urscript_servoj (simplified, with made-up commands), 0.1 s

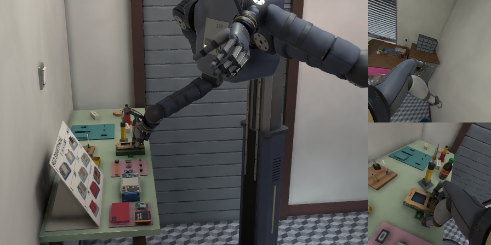R joints -33 13 -2 109 -33 -83 136, 236 -401 31, 32 -16 -93, -42 -91 1, 27, tips 16 18 107, 16 76 108, 6 44 66, -10 41 60, -21 40 54. L joints -26 80 56 143 47 -91 130, 445 410 585, 81 -19 -56, -25 -97 -2, 96, tips 15 12 123, 21 -106 124, 4 -106 125, -13 -107 122, -28 -104 102. Torso joints 821. Base. Camera 1118 1365 872, -51 -79 -35, -84 54 0
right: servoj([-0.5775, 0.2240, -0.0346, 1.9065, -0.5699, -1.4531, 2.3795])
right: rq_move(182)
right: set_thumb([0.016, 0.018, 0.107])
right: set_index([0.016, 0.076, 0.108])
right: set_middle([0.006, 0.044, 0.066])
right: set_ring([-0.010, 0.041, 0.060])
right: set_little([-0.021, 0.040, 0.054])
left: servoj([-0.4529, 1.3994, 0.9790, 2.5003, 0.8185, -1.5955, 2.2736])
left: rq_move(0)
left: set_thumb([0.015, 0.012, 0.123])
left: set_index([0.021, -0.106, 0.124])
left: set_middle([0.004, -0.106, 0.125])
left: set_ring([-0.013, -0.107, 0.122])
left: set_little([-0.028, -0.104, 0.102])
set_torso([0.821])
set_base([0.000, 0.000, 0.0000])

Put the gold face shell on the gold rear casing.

right: servoj([-0.5727, 0.2242, -0.0329, 1.8935, -0.5686, -1.4478, 2.3794])
right: rq_move(222)
right: set_thumb([0.016, 0.021, 0.106])
right: set_index([0.016, 0.073, 0.107])
right: set_ring([-0.010, 0.041, 0.059])
